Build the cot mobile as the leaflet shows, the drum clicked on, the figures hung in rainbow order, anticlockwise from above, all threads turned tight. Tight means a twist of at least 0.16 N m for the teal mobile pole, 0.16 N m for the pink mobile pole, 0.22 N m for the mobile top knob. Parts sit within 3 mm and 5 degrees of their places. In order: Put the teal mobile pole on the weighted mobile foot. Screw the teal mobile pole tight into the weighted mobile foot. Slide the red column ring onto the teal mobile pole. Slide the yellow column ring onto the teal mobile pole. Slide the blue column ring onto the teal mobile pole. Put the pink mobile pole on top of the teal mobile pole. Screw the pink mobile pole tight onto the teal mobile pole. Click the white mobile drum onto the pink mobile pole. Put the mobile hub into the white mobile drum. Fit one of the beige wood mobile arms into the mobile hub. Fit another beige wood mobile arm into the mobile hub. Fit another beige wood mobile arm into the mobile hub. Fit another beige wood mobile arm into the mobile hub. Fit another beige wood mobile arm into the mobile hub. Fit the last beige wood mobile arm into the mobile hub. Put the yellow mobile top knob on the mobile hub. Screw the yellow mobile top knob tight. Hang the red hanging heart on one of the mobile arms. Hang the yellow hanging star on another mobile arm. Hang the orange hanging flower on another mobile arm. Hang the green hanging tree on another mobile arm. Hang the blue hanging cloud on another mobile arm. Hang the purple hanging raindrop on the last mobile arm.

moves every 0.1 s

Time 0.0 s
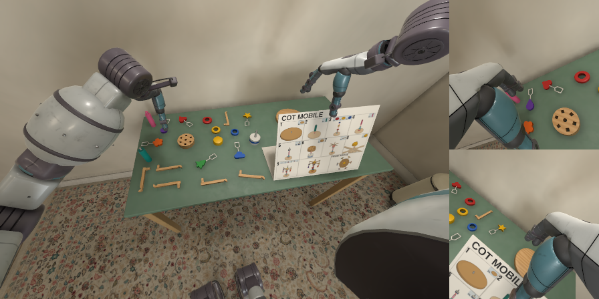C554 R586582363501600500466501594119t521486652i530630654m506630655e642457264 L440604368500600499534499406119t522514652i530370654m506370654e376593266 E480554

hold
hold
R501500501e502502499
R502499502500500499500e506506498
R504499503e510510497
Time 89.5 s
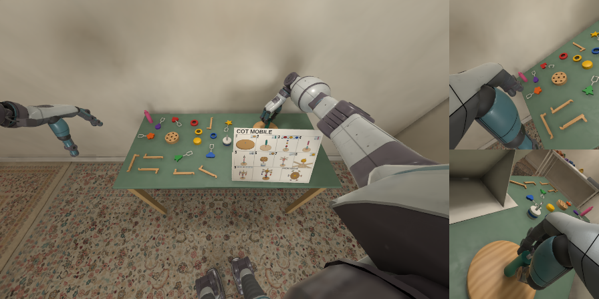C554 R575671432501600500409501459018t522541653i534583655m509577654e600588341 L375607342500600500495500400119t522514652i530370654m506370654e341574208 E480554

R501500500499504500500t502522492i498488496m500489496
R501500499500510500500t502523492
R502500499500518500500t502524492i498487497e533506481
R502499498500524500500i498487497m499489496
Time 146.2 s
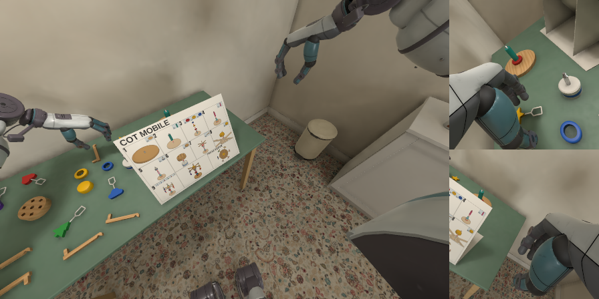C554 R559569378500600500432500574038t521529653i534587654m509587654e663543292 L361631353500600502423501436063t521484653i534400655m509401654e351580230 E480554

L457522465
L457520465499500501500
L458518465
L461515467e494494479
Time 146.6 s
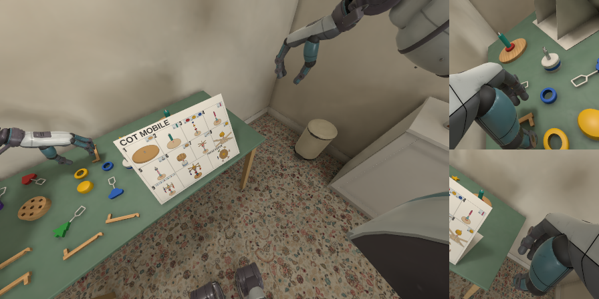C554 R559569378500600500432500574038t521529653i534587654m509587654e663543292 L343639339500600501423501436063t521484653i534400655m509401654e348580218 E480554

L469510475499500500500e495493485
L479506484
L490504492
hold
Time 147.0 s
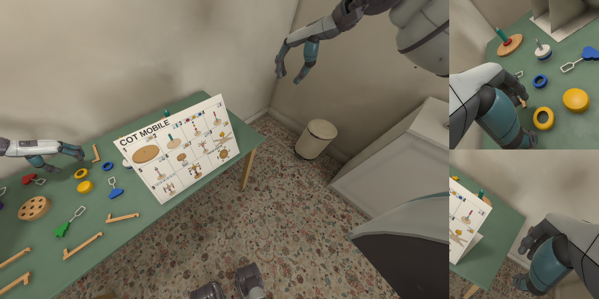C554 R559569378500600500432500574038t521529653i534587654m509587654e663544292 L336641332500600501423501436063t521484653i534400655m509401654e347578214 E480554

hold
hold
hold
L505509495
L509519490
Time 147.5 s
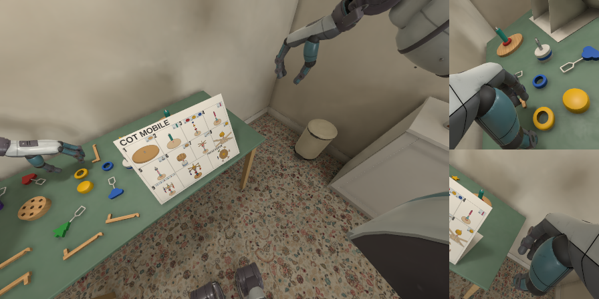C554 R559569378500600500432500574038t521529653i534587654m509587654e663544292 L336642332500600501423500436063t521484653i534400655m509401654e347579213 E480554

L508528489
L504527493
L502522497
L501514500
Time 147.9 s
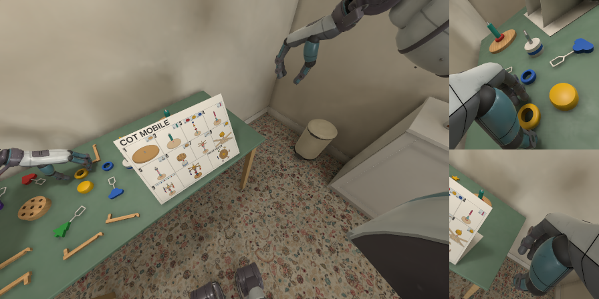C554 R559569378500600500432500574038t521529653i534587654m509587654e663544292 L339652329500600500423500436063t521484653i534400655m509401654e348582210 E480554

hold
hold
hold
hold
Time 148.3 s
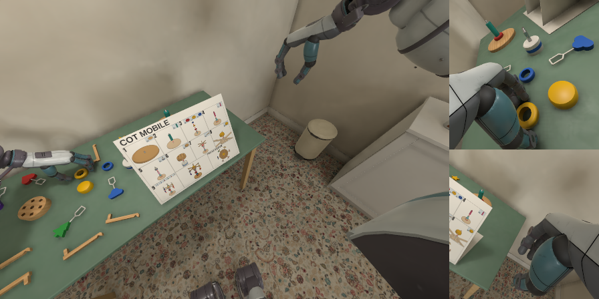C554 R559569378500600500432500574038t521529653i534587654m509587654e663544292 L339654329500600500423500436063t521484653i534400655m509401654e348583210 E480554

hold
L500501500t500497500i500504500m500503500
Lt500493500i500507500m500507500
Lt500490500i500510500m500510500
Lt500489500i500506500m500510500
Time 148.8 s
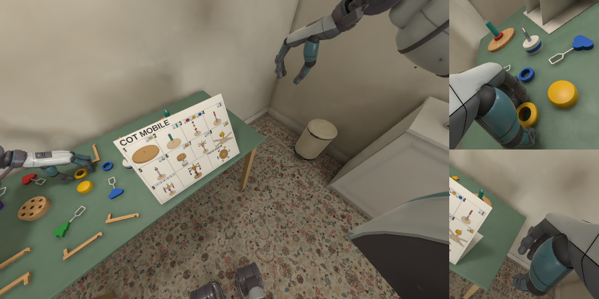C554 R559569378500600500432500574038t521529653i534587654m509587654e663544292 L339654329500600500423500436048t521477653i534409655m509409654e348583210 E480554

Lt500497500i500505500m500505500
Li500502500m500501500
Lt500493498i499505499m499503498
Lt501485497i499507499m499506498
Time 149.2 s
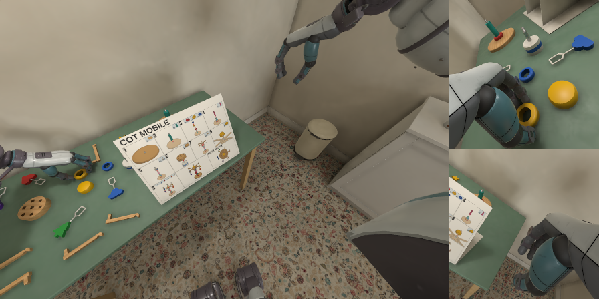C554 R559569378500600500432500574038t521529653i534587654m509587654e663544292 L339654329500600500423500436045t521476653i534410655m509411654e348583210 E480554

Lt501483497i499508499m499507498
Lt502482497i499510498m500508498
L500497500m500509498
L500491500
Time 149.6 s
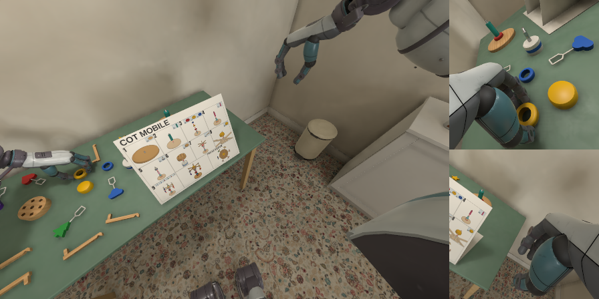C554 R559569378500600500432500574038t521529653i534587654m509587654e663544292 L339653329500600500423500436043t521475653i534411655m509412654e348583210 E480554

L502480503m500508498
L507471507
L516470517499500499500e498491511
L525475526
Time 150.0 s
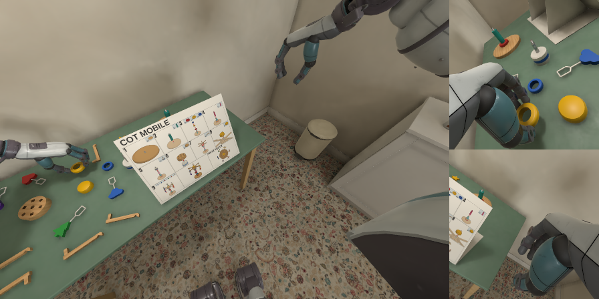C554 R559569378500600500432500574038t521529653i534587654m509587654e663544292 L343643333500600500423500436043t521475653i534411655m509412654e347580212 E480554

L533480536499500498500
L537484540
L538485542500500498500
L537485541e510503537
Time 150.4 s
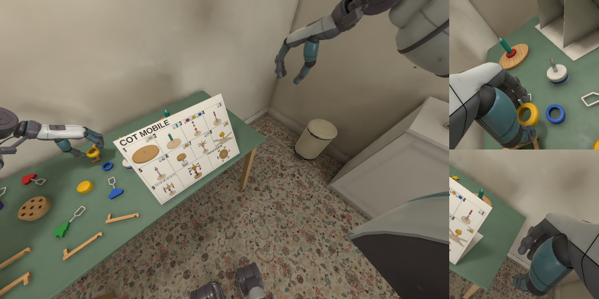C554 R559569378501600500432501574038t521529653i534587654m509587654e663544292 L358636349503600499423501436043t521475653i534411655m509412654e350582225 E480554

L537484541500500498500e511501537
L537483541501500498500e512500538
L538484541
L537484542501500499500
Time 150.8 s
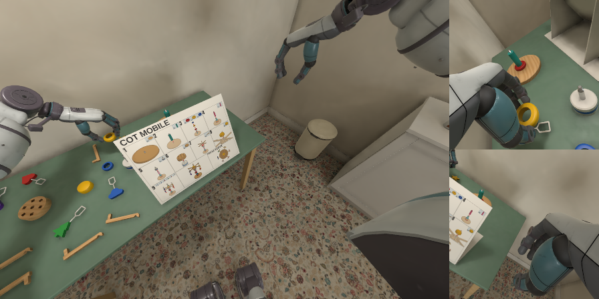C554 R559569378501600500432501574038t521529653i534587654m509587654e663544292 L371630364505600499423503436043t521475653i534411655m509412654e355582240 E480554

L538485541
L538485541501500499500
L538485541
L538486541e521492540
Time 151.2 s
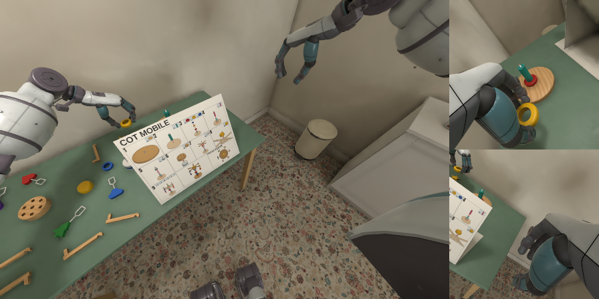C554 R559569378501600500432501574038t521529653i534587654m509587654e663544292 L388623383506600500423504436043t521475653i534411655m509412654e364582257 E480554

L539487541e522490540
L539489541501500501500
L540492541501500502500
L540492541
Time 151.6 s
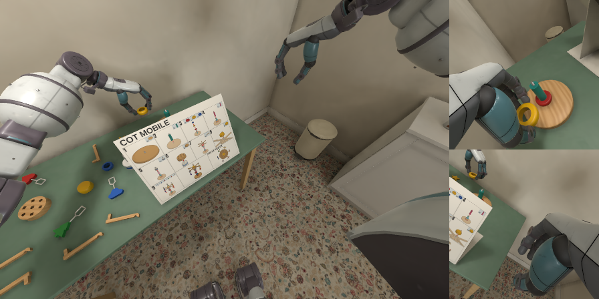C554 R559569378501600500432501574038t521529653i534587654m509587654e663544292 L404619400505600500423503436043t521475653i534411655m509412654e374578273 E480554

L540495540501500503500
L538497537500499504500
L529498529
L519499519501500503500e516491517
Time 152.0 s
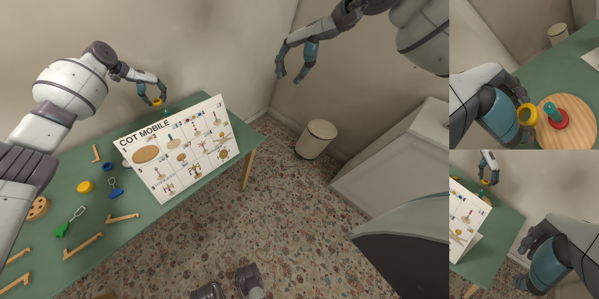C554 R559569378501600500432501574038t521529653i534587654m509587654e663544292 L418618413501600499423500436043t521475653i534411655m509412654e387574288 E480554

L508500508
L502500502
hold
hold
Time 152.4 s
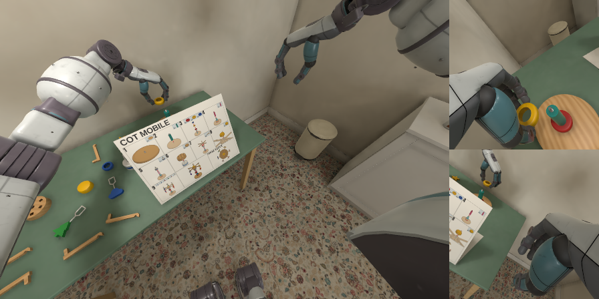C554 R559569378500600500432500574038t521529653i534587654m509587654e663544292 L419618414500600500423500436043t521475653i534411655m509412654e389573290 E480554

hold
hold
L506501493
L512502486
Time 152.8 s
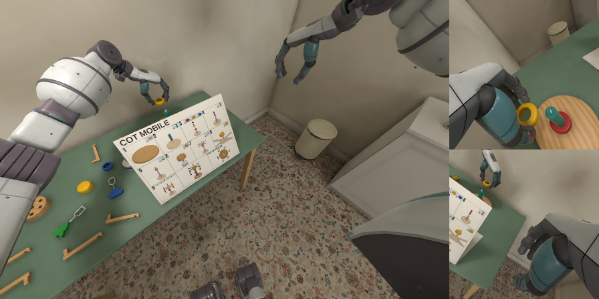C554 R559569378500600500432500574038t521529653i534587654m509587654e663544292 L421618413500600500423500436043t521475653i534411655m509412654e388573289 E480554

L518506480
L519509479
L514515485501500499500
L506518493
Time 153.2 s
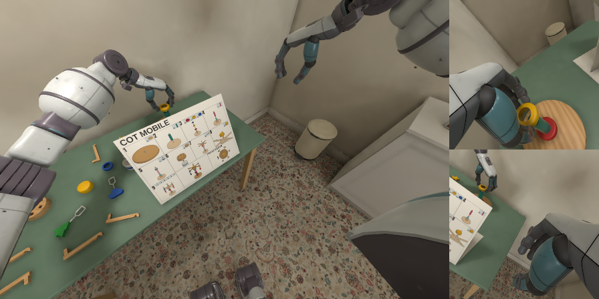C554 R559569378500600500432500574038t521529653i534587654m509587654e663544292 L427623406500600501423501436043t521475653i534411655m509412654e384579283 E480554

L501516499
L500510501
L500505501
L500504500
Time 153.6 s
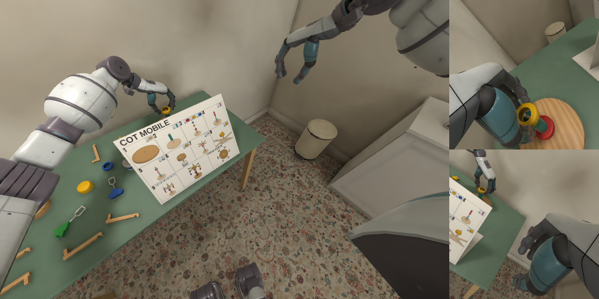C554 R559569378500600500432500574038t521529653i534587654m509587654e663544292 L427626406500600501423501436043t521475653i534411655m509412654e384582282 E480554

hold
hold
hold
hold
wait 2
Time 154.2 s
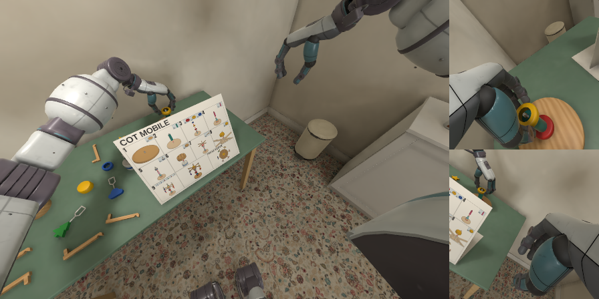C554 R559569378500600500432500574038t521529653i534587654m509587654e663544292 L427627406500600501423501436043t521475653i534411655m509412654e385582282 E480554

L500511500t501479496i498512498m500509498
L500524500t502469492i498517496m500514496e502506499
L500536499499500500500t502467491
L500538500t503467491i498518495m500515495
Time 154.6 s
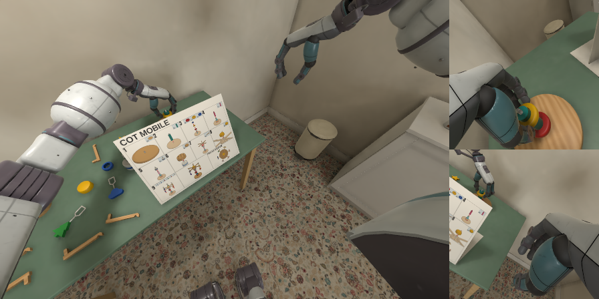C554 R559569378500600500432500574038t521529653i534587654m509587654e663544292 L427635406500600501423501436042t520474653i534412655m509412654e386584281 E480554

L501531500t504469492i498517496
L500518500t503477495i498513497m500511497
L500507500t501492499i499504499m500504499
L500504499t500499500i500499500m500499500
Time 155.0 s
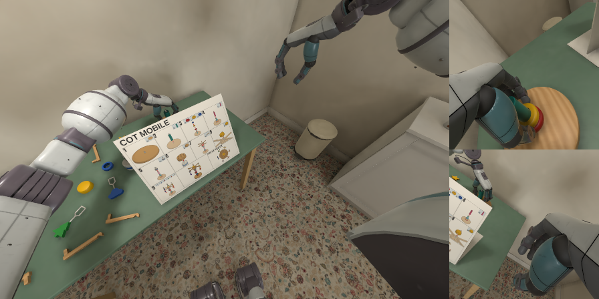C554 R559569378500600500432500574038t521529653i534587654m509587654e663544292 L427644406500600501423501436043t520475653i534412654m509412654e388588281 E480554

Lt500500499i500499500
Lt500500499i500499500m500499500
L500499500i500499500m500499500
L500497500t500502500i500497500m500497500
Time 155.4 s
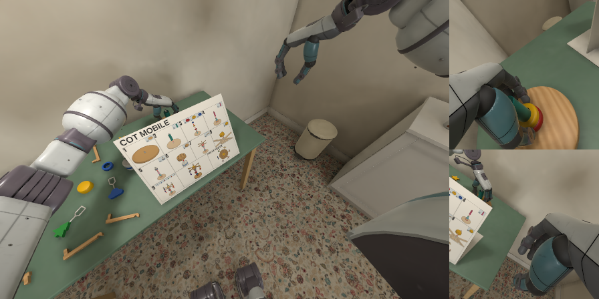C554 R559569378500600500432500574038t521529653i534587654m509587654e663544292 L427644406500600501423501436047t520477652i534410655m509410655e388588281 E480554

L500493500t501506501i499492500m500492500
L500486500t501507501i499494500
L500473500t501503501m500496500
L499461500t501499500
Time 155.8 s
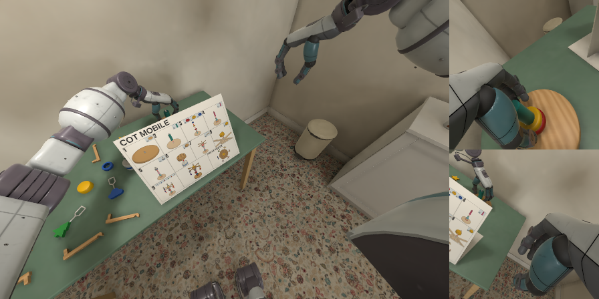C554 R559569378500600500432500574038t521529653i534587654m509587654e663544292 L427639406500600501423501436059t521483653i534403655m509403655e387586281 E480554

L496454497e487480500
L492455492
L481466482
L471479473
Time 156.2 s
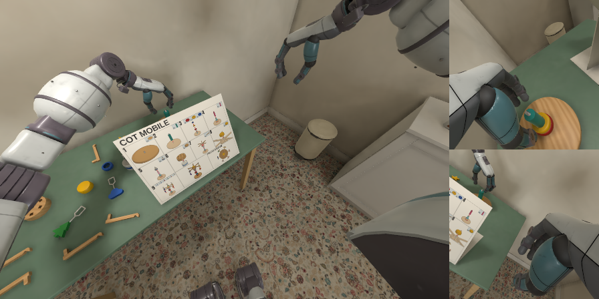C554 R559569378500600500432500574038t521529653i534587654m509587654e663544292 L423621402500600501423501436058t521481653i534403655m509403655e380580279 E480554

L463491466i500501500
L460496463e469500463
L458501461e470500460
L459504460e472500460
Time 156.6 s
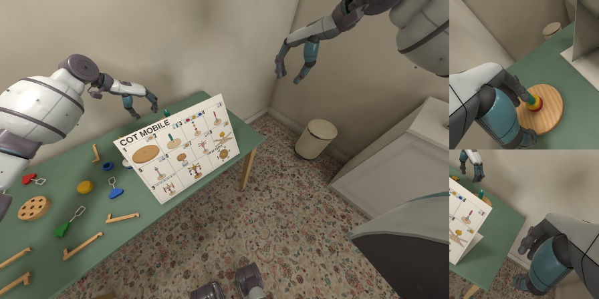C554 R559569378500600500432500574038t521529653i534587654m509587654e663543292 L408619388500600501423501436057t521481653i534404655m509403655e368580264 E480554

L459508461
L460512461
L460515462498500500500
L461518462
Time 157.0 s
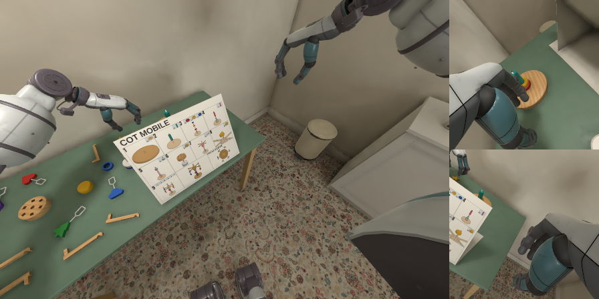C554 R559569378500600500432500574038t521529653i534587654m509587654e663543292 L392623372500600501423501436057t521481653i534404655m509403655e358581248 E480554

L462520463
L463523464e485500462
L464525464
L464524464
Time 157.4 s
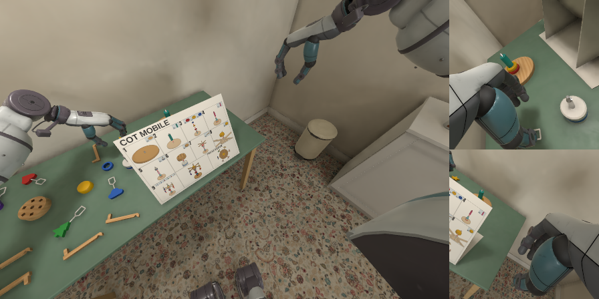C554 R559569378500600500432500574038t521529653i534587654m509587654e663543292 L376632357500600500423500436057t521481653i534404655m509403655e352582232 E480554

L465522465
L466520468
L474515475
L483509484
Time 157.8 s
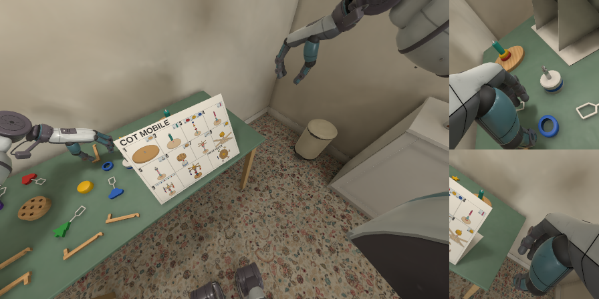C554 R559569378500600500432500574038t521529653i534587654m509587654e663543292 L364639345500600500423500436057t521481653i534404655m509403655e349582220 E480554

L493504493
L498502498
hold
hold
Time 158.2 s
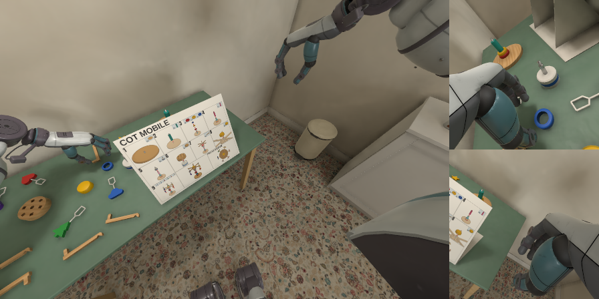C554 R559569378500600500432500574038t521529653i534587654m509587654e663544292 L361641342500600500423500436057t521481653i534404655m509403655e349582218 E480554

hold
L504509495
L508520490e499502489
L508529489
L504528493
